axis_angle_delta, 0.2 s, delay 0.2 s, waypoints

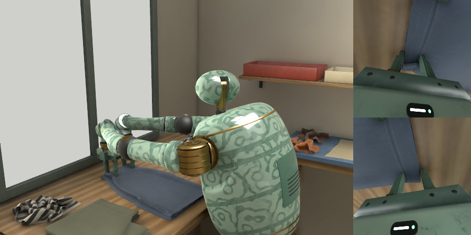R 702 -52 16, -10 0 -100, 100 1 -10, 41. L 699 67 15, -10 0 -99, -99 -1 10, 41. Base. Camera -445 1216 685, 55 -80 -25, -83 -56 -1

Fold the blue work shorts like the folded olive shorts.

right position: -0.5 -0.1 -0.4; rotation: 0.24 -0.97 0.01 0.4; gripper: 3.0
left position: -0.5 0.0 -0.3; rotation: 0.41 -0.91 0.08 0.5; gripper: 3.0
base: 0.0 -0.1 0.0
